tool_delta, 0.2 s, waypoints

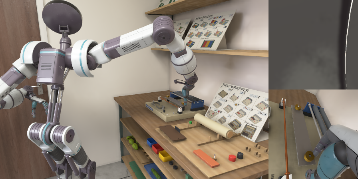R 386 459 1422, 0 100 0, 23 0 97, 23, tips 21 29 153, 22 92 155, 9 54 91. L -774 553 1471, 17 89 -43, -98 19 2, 93, tips 21 -1 153, 30 -115 154, 6 -115 154. Base. Camera 1397, -1 24 97, 100 2 0

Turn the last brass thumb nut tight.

R497480501500500500498t500500500i500493499m500500502 L500500500500500500499t500500500i500500500m500500500 B500500500
